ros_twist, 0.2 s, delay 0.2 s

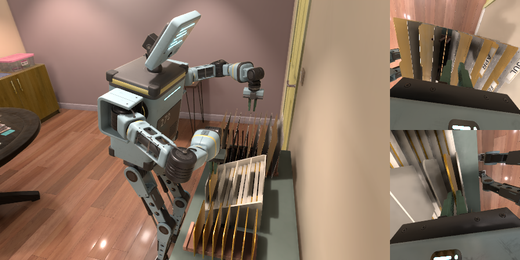R 341 -70 900, 0 0 -100, -99 -10 0, 8. L 437 373 1046, -4 0 -100, 100 9 -4, 17. Base. Camera 647 -995 1686, -34 80 -49, 93 36 -5

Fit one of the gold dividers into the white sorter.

right_twist: {linear: {x: 0.010, y: 0.002, z: 0.025}, angular: {x: 0.00, y: 0.00, z: 0.00}}
right_gripper: {position: 0.002}
left_twist: {linear: {x: 0.000, y: 0.000, z: 0.000}, angular: {x: 0.00, y: 0.00, z: 0.00}}
left_gripper: {position: 0.017}
cmd_vel: {linear: {x: 0.000, y: 0.000}, angular: {z: 0.00}}
